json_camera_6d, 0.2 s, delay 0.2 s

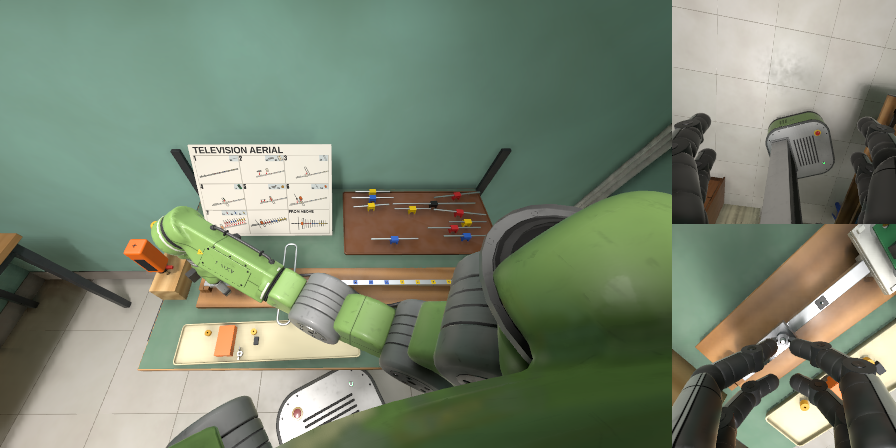R -295 156 708, 0 57 82, 78 51 -36, 10, tips 19 -13 147, 18 13 146, -18 13 146, -18 -13 147. L -484 613 335, 0 57 82, -15 -81 57, 126, tips 18 74 147, 18 -74 147, -18 -74 147, -18 74 147. Base. Head -25 55. Camera 760, 0 -57 -82
{"right": {"position": [-0.295, 0.156, 0.708], "rotation": [0.622, -0.645, 0.445, 0.783, 0.510, -0.356], "gripper": 0.010, "thumb": [0.019, -0.013, 0.147], "index": [0.018, 0.013, 0.146], "middle": [-0.018, 0.013, 0.146], "ring": [-0.018, -0.013, 0.147]}, "left": {"position": [-0.484, 0.613, 0.335], "rotation": [-0.989, 0.121, -0.089, -0.150, -0.810, 0.567], "gripper": 0.126, "thumb": [0.018, 0.074, 0.147], "index": [0.018, -0.074, 0.147], "middle": [-0.018, -0.074, 0.147], "ring": [-0.018, 0.074, 0.147]}, "base": [0.000, 0.000, 0.000], "head": [-0.436, 0.961]}

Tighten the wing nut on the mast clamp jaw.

{"right": {"position": [-0.289, 0.159, 0.706], "rotation": [0.249, -0.797, 0.550, 0.969, 0.204, -0.143], "gripper": 0.010, "thumb": [0.019, -0.013, 0.147], "index": [0.018, 0.013, 0.146], "middle": [-0.018, 0.012, 0.146], "ring": [-0.018, -0.013, 0.146]}, "left": {"position": [-0.484, 0.613, 0.335], "rotation": [-0.989, 0.120, -0.090, -0.150, -0.810, 0.567], "gripper": 0.126, "thumb": [0.018, 0.074, 0.147], "index": [0.018, -0.074, 0.147], "middle": [-0.018, -0.074, 0.147], "ring": [-0.018, 0.074, 0.147]}, "base": [0.000, 0.000, 0.000], "head": [-0.436, 0.961]}
